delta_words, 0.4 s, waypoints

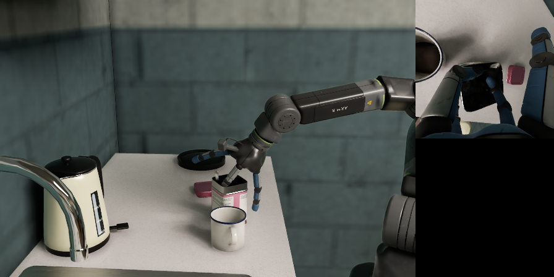R 43 448 1040, -54 82 18, 31 0 95, 14, tips 0 -14 146, 101 0 140, -1 16 148, -101 0 139. Camera 555, 0 29 96, 100 0 0

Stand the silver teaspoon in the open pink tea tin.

R right 8 up 8 near 2 tipaway 0 open 11t500498500i513500491m501501499r488500491
